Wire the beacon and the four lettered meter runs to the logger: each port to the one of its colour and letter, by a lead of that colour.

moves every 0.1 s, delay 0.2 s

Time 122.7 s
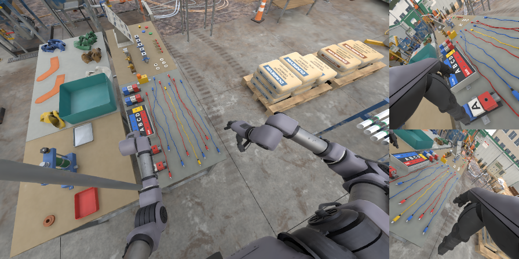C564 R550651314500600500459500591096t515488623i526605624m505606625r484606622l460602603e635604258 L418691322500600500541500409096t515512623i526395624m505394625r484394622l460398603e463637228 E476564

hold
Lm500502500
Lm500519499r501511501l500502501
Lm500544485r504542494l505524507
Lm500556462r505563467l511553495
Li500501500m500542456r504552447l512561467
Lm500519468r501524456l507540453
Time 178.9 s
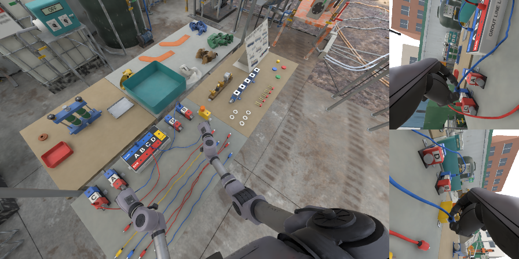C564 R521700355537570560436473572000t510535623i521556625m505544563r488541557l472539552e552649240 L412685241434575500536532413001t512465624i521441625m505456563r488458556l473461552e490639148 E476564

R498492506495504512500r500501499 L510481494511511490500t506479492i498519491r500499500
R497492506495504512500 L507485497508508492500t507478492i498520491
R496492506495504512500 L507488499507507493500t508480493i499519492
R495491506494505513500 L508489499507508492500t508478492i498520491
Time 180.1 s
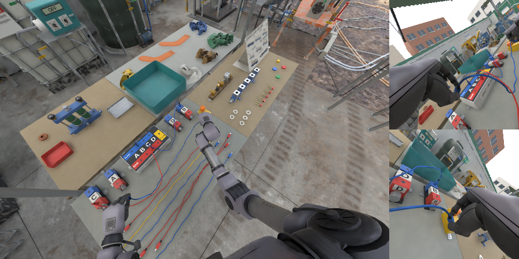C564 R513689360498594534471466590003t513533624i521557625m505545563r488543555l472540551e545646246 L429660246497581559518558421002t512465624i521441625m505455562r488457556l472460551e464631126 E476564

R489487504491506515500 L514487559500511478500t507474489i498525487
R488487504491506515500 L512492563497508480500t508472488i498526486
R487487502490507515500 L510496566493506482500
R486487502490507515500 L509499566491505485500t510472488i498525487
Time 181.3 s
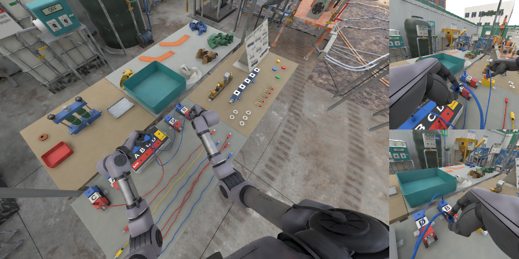C564 R492674361442581505512502599003t512533624i521557625m505545563r488543555l472540551e540642256 L443661322565572523527506404000t509463623i521443624m505455562r488457556l472460551e458642218 E476564

R489502498494503509500 L497531512487498499500
R493506498496502505500 L497524501493498501500t513472487
L498514497t513473488i498524488
R499501500499500501500 L499505498499499500500t513475490i498521490
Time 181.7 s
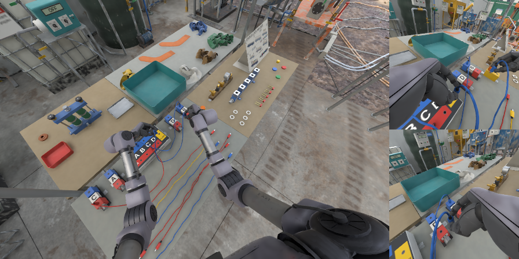C564 R487673360433574501516513598003t512533624i521557625m505545563r488543555l472540551e539641257 L442672329568573510529487405000t509463623i521443624m505455562r488457556l472460551e454636229 E476564

Lt512483494i499514494
Lt511487496i499511496
hold
Ri499489496 Lt506487496 B506503502
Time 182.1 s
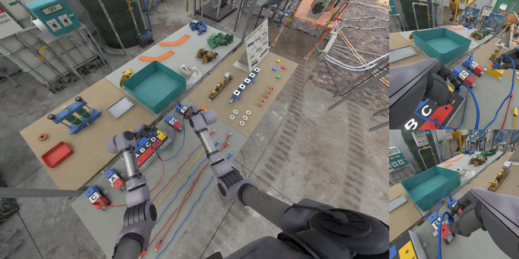C564 R486674360432573500516514598003t512533624i521557625m505545563r488543555l472540551e539641257 L442674329567573510530485406001t513464624i521441625m505455562r488457556l472460551e454636229 E476564

Lt504486495 B518509506
L498499502t503486495 B533517510
B542522512
Lt502486495 B543522513
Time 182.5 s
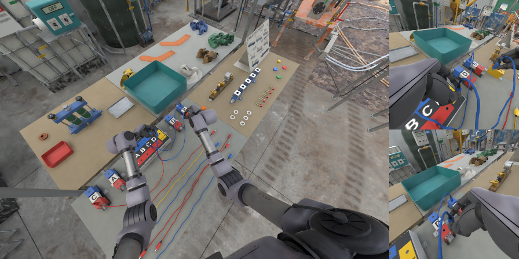C564 R487674360432573500516514598003t512533624i521557625m505545563r488543555l472540551e536641259 L442675328567573510530485406002t516465624i522440625m505455562r488457556l472460551e452636230 E476564

B533517510
B519510506
hold
hold
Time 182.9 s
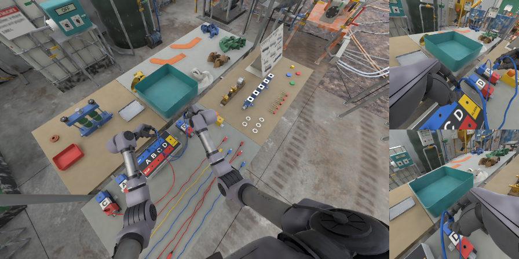C564 R486673360431573501516514598003t512534624i521557625m505545563r488543555l472540551e539641257 L441674329567573510530486406002t514465624i522440625m505455562r488457556l472460551e454636229 E476563

hold
hold
hold
Lt503487496
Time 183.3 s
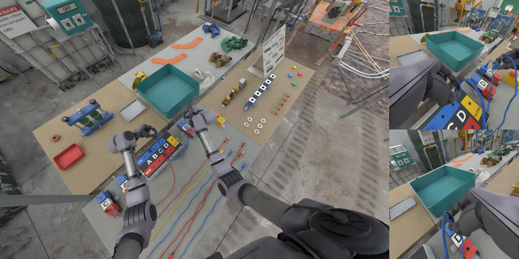C564 R486674360432573500516514598003t512534624i521557625m505545563r488543555l472540551e539641257 L442674329567573510530485406002t514465624i522440625m505455562r488457556l472460551e454636229 E476564

hold
hold
hold
hold
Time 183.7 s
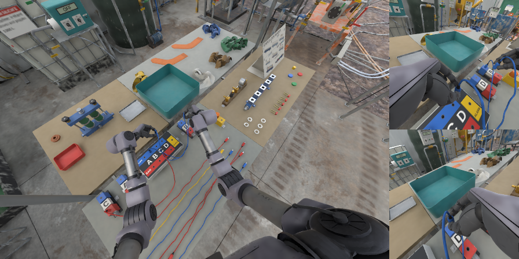C564 R486674360432573500516514598003t512534624i521557625m505545563r488543555l472540551e539641257 L442674329567573510530486406002t513465624i522440625m505455562r488457556l472460551e454636229 E476564

R494506501499499500500 L501507499
R487513502499498499500 L502516499
R484522507 L502526498500501500500
R485528511500500498500 L501530499
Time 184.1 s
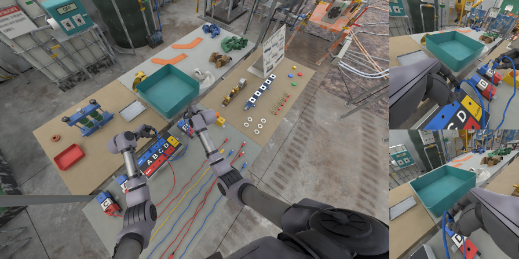C564 R483677360432573499514515598003t512534624i521557625m505545563r488543555l472540551e537640258 L442679329567573510530486406002t513465624i522441625m505455562r488457556l472460551e454636229 E476564

R493532511501501499500t505515495i499486494 L501530500
R499530508502502501500t505518494i499483493 L500526501t503484495i499515494
R504526504501502501500t505521492i498481491 L500523500t503481493i498518492
R502519501t505524491i498477489 L499517500t504478492i498521491
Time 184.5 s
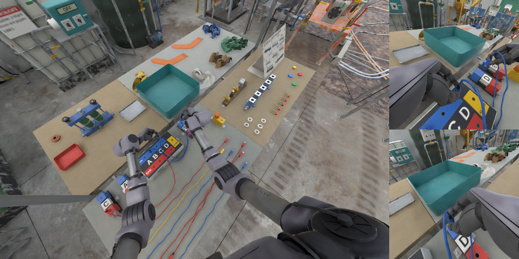C564 R481690365432573500516514598002t512534624i521557625m505545563r488543555l472540551e535637264 L442690329568573509529485405001t512464624i522441625m505455562r488457556l472460551e452635230 E476564

R500511501t505516495i499484494 L499509500501500501500t505481493i498518492
Rt505513496i499487495 L499503501t506488496i499511496
Ri499487495 Lt507488496
R501501500i499486495
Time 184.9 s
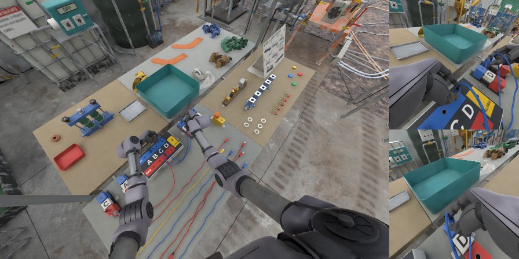C564 R481694365432573501516514598002t511534624i521557625m505545563r488543555l472540551e535636265 L442694329567574510529487405000t510464624i521442625m505455562r488457556l472460551e451634231 E476564

L500500500
R500500500
hold
hold
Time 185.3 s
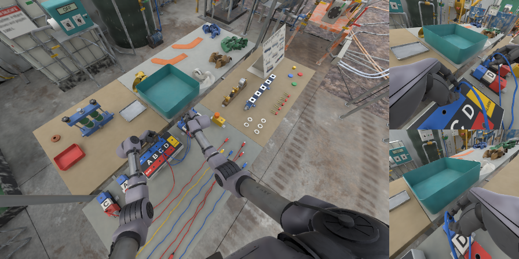C564 R481694365432573501516514598002t511534624i521557626m505545563r488543555l472540551e535636265 L442694329567574510529487405001t512465624i521441625m505455562r488457556l472460551e451634231 E476564

hold
R497502500500500499500 L502502499500500502500
R494505500499500498500 L504503499501500503500
R493506500498500497500 L505504499501500503500
R496506500 L504504500501500503500
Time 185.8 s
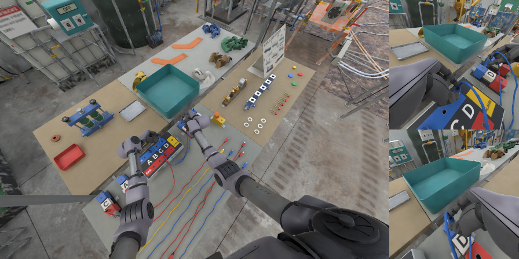C564 R479695365433575500516515598002t511534624i521557626m505545563r488543555l472540551e534635266 L443695328565575511529488405001t512465624i521441625m505455562r488457556l472460551e453635230 E476564

R498504501 L503505500
R500505500500500499500 L501505500
R500505500 L500504500
R499505500 L499504500
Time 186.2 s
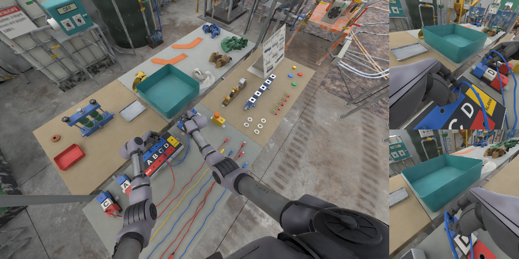C564 R479697365435576499517515597002t511534624i521557626m505545563r488543555l472540551e533633268 L444697328563576511529489405001t512465624i521441625m505455562r488457556l472460551e454635230 E476564

R500505500 L500505499
R501505499 L500506499
R501506498t505517495i499482493 L501506498t505485495i499512495
R501507497t505520493i498480491 L501506497t505482494i499515494
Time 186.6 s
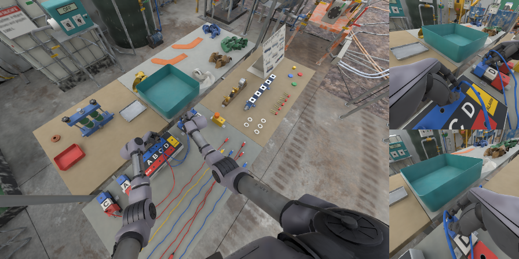C564 R479699365435576500517515598002t512534624i521557626m505545563r488543555l472540551e532633269 L444698329563577511529489405001t513465624i521441625m505455562r488457556l472460551e454635230 E476564

R501506497t505523492i498477489 L502506496t504479492i498518492
Rt506526490i498475487 Lt504477491i498521491
Rt506529488i498473485 Lt505474489i498524489
Rt507530487i498472484 Lt507472488i498526487
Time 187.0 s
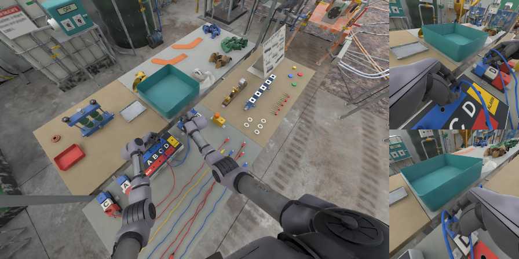C564 R479699365435576500517515598002t511534624i521556625m505545563r488543555l472540551e532633269 L444699328563577511530490405001t512464623i521442625m505455562r488457556l472460551e453635230 E476564

Ri498472485
hold
hold
R500504500496500500500 L503503500497500502500
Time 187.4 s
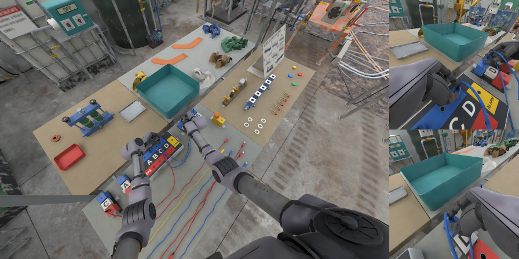C564 R479699365435576500517515597001t510534624i521555625m505545563r488543555l472540551e532633269 L444699328563577511530489405000t511464624i521442625m505455562r488457556l472460551e454635230 E476564

R500505501494500500500t509533486i498470483 L504504500495500504500t509469485i498527485
R502508499495500500500t509533485i497469482 L504507498i498528485
R503512495t509534485 L504511494
R502515493 L504514492t509469485
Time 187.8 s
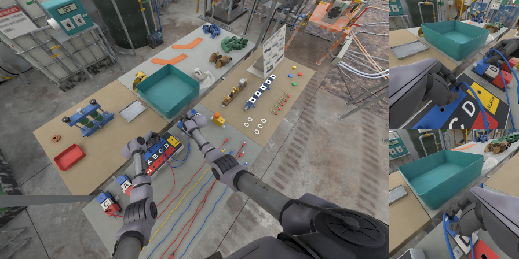C564 R478700365434575496517520597001t509534624i521554625m505545563r488543555l472540551e532631271 L444699328561579508530487406000t511463623i521442625m505455562r488457556l472460551e455634231 E476564

R502517492499500499500 L505516492
R502515493 L505516492t508470486i498529484
R502513493 L504513493
R501508495 L503507496498500500500
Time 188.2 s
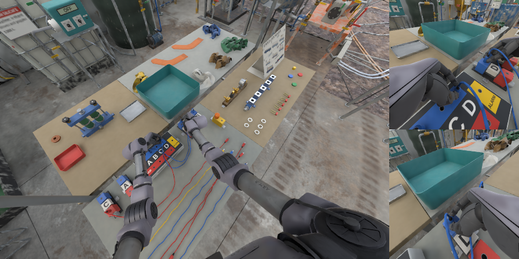C564 R478702365434575496517520596001t508534624i521554625m505545563r488543555l472540551e532630272 L444701328561579509530488405000t511463623i521442625m505455562r488457556l472460551e455635230 E476564

R500502498 L502502500
R500501499 L502501500
hold
hold
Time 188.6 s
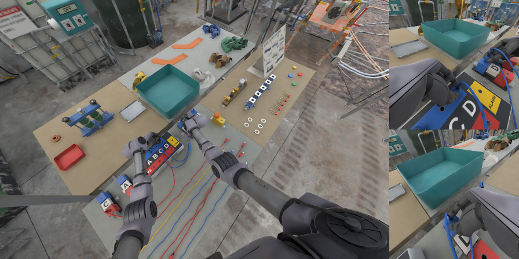C564 R478701366435576495517521596000t508534624i521554625m505545563r488543555l472540551e532629273 L444700329561579508530486406000t510463623i521442625m505455562r488457556l472460551e455634232 E476564

R500500499 L501501500t507477490i498522489
R500499500t510525491i499479489m500500503r500499503l500499502 L500499500t502492497i499508497
R500498500t508507498i500497497m500499506r500499505l500499504 L500498500t500501500i500499500
R501496501t508495500i501510500m500499510r500496507l501498508 L499496500
R507489502t507493501i501512501m500499509r500498507 L493489499500500500500t501501500
R514479503t507492501i501511501r500499506 L486480500i500500499
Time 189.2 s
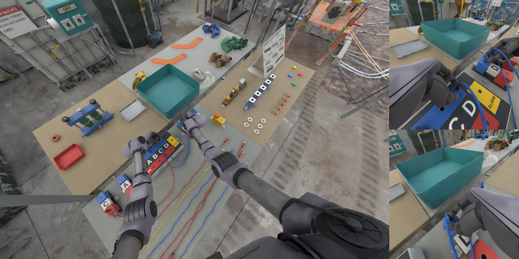C564 R478701365435576495517521596002t509534624i521557625m505544567r488542559l473539553e532630273 L444700329561579508530486406002t509465623i522440625m505455562r488457556l472460551e455634232 E476564

R518470501i501505501l500500502 L482469500t500503500i500498500m500500501
R517465500t500499500i500501500 L482463497t502508501i500493501m500501505r500502504l500501504
R517466499502499497500i500498500 L483463486499499503500t504507501m500502507r500501505
R518473496504497493500 L485469472498497507500t504505501m500502508r500501505l500501504
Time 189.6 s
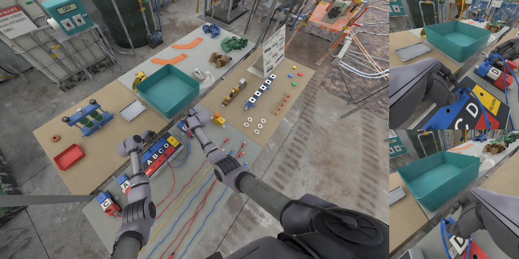C564 R484691366435576495517521596015t517526625i522568626m505543574r489540566l473538559e536635267 L439690328560579508530486406004t510466623i522439625m505455563r488457556l472460551e453635230 E476564

R520482491507495489500t499501500 L487478456497496511500i500499500m500500506r500501506l500501505
R523488488509493486500 L486484445497495513500t501501500m500499504
R524494488510493484500 L486490440497495513500t501501500m500499503r500501504l500501504
R526498488510493483500 L487492437497495513500r500501502
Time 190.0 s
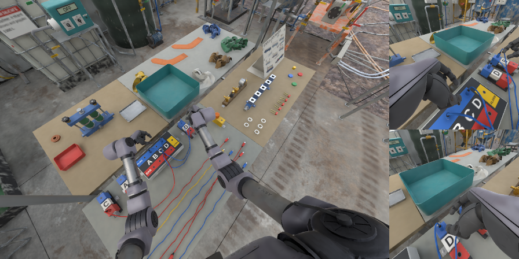C564 R493681363446584499513510599013t515527624i522566626m505543574r489540566l473538560e539639261 L431678312548587508538488408012t514472624i522434625m505457572r489459564l473462558e458643217 E476564

R526502487510493483500 L488495436497496513500
R526504487510493483500 L489496436497496513500
R526506487509493483500 L490498436497496513500
R527508487509493483500 L491499434497496514500
